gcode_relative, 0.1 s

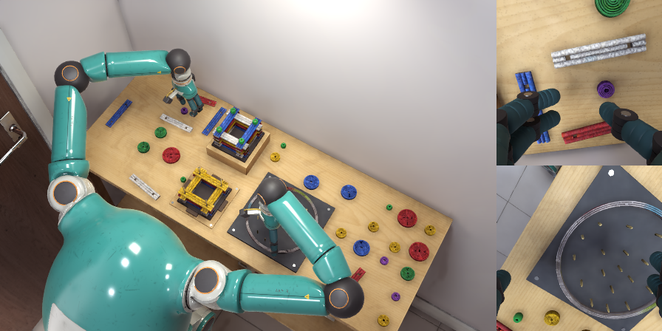R 338 -249 121, 0 0 -100, 77 64 0, 126, tips 0 -74 145, 12 73 146, -12 73 146. L 572 209 79, 3 0 -100, 19 98 1, 36, tips 0 28 146, 12 -26 147, -12 -25 147. Base. Camera -192 -554 1612, 39 27 -88, 54 -84 -2

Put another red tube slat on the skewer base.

T2 G91 G1 X11.2 Y2.8 Z-2.0 A0.0 B0.0 C3.5 S85.9
T2 M100 (thumb) 0.0 8.3 0.1
T2 M100 (index) 0.0 -8.4 0.2
T2 M100 (middle) 0.0 -8.4 0.2
